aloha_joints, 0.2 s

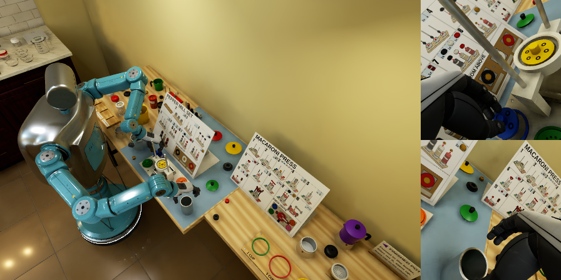R joints 90 48 -68 72 82 -65 -4, 653 -314 126, 0 0 -100, 90 43 0, 76, tips 15 1 125, 23 92 126, 6 92 125. L joints 116 11 -111 114 63 -83 118, 467 13 69, 0 0 -100, -98 -17 0, 11, tips 15 -34 125, 24 -60 125, 6 -60 126. Torso joints 254. Base. Camera 771 -919 1199, 0 67 -75, 100 0 0
[2.031, 0.185, -1.940, 1.993, 1.101, -1.440, 2.068, 0.12, 0.015, -0.034, 0.125, 0.024, -0.060, 0.125, 0.006, -0.060, 0.126, 1.579, 0.840, -1.185, 1.262, 1.425, -1.141, -0.067, 0.79, 0.015, 0.001, 0.125, 0.023, 0.092, 0.126, 0.006, 0.092, 0.125, 0.254, 0.000, 0.000, 0.000]

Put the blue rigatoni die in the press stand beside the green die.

[2.139, 0.215, -1.854, 1.995, 1.237, -1.473, 1.988, 0.28, 0.015, -0.027, 0.125, 0.024, -0.067, 0.125, 0.006, -0.068, 0.125, 1.582, 0.841, -1.184, 1.264, 1.425, -1.143, -0.066, 0.79, 0.015, 0.002, 0.125, 0.023, 0.092, 0.126, 0.006, 0.092, 0.126, 0.253, 0.000, 0.000, 0.000]
